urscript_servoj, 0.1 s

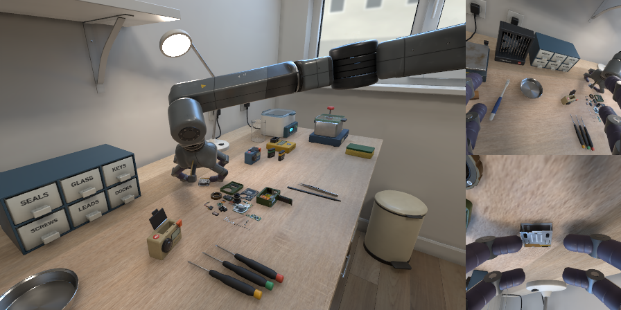R joints 79 10 -93 54 -132 90 -164, 774 -91 19, 32 -51 -80, 84 54 -1, 45, tips 22 -32 156, 22 32 156, -22 32 156, -22 -32 156. L joints -9 31 60 134 86 -95 95, 488 501 322, 79 -39 -48, -20 -89 40, 151, tips 22 88 176, 22 -88 176, -22 -88 176, -22 88 176. Torso joints 552. Camera 307 416 356, 53 -76 -37, -82 -57 -1
servoj([1.3867, 0.1673, -1.6234, 0.9354, -2.2972, 1.5650, -2.8710]) # right
rq_move(180) # right
set_thumb([0.022, -0.032, 0.156]) # right
set_index([0.022, 0.032, 0.156]) # right
set_middle([-0.022, 0.032, 0.156]) # right
set_ring([-0.022, -0.032, 0.156]) # right
servoj([-0.1546, 0.5382, 1.0415, 2.3379, 1.5071, -1.6520, 1.6570]) # left
rq_move(0) # left
set_thumb([0.022, 0.088, 0.176]) # left
set_index([0.022, -0.088, 0.176]) # left
set_middle([-0.022, -0.088, 0.176]) # left
set_ring([-0.022, 0.088, 0.176]) # left
set_torso([0.552])

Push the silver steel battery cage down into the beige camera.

servoj([1.3831, 0.1566, -1.6230, 0.9290, -2.2959, 1.5795, -2.8493]) # right
set_middle([-0.022, 0.032, 0.155]) # right
set_ring([-0.022, -0.033, 0.156]) # right
servoj([-0.1544, 0.5381, 1.0416, 2.3369, 1.5074, -1.6522, 1.6564]) # left
